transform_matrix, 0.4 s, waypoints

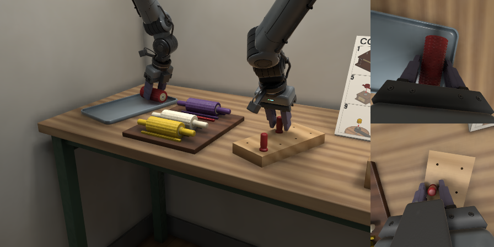R 205 -83 56, 43 -2 -90, -4 -100 0, 31. L 339 468 32, 9 39 -92, 98 -22 0, 54. Base. Camera -809 -456 459, 77 53 -35, 55 -83 -3
right matrix: 0.903 -0.039 0.429 0.205 -0.035 -0.999 -0.017 -0.083 0.429 0.000 -0.903 0.056; gripper: 0.031
left matrix: 0.201 0.975 0.091 0.339 0.894 -0.221 0.391 0.468 0.401 0.003 -0.916 0.032; gripper: 0.054
base: 0.000 0.000 0.000

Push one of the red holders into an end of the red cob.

right matrix: 0.903 -0.039 0.428 0.205 -0.035 -0.999 -0.016 -0.083 0.428 0.000 -0.904 0.054; gripper: 0.000
left matrix: 0.201 0.975 0.090 0.340 0.893 -0.221 0.391 0.468 0.402 0.002 -0.916 0.030; gripper: 0.036
